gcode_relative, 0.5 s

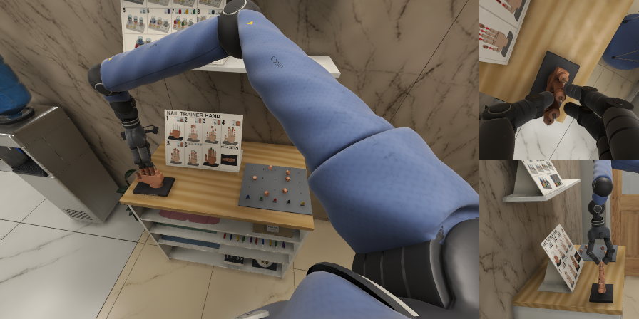R 832 68 178, -7 2 -100, -98 20 8, 16, tips 0 -20 177, 15 18 178, -15 18 178. Head -26 43. Camera 133 -39 745, 65 -32 -69, -43 -90 0

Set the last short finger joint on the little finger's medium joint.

G91 G1 X-7.0 Y-18.9 Z10.7 A-0.1 B-0.3 C-0.3 S21.3
M100 (thumb) 0.0 -3.4 0.0
M100 (index) 0.0 2.3 0.0
M100 (middle) 0.0 3.1 0.1
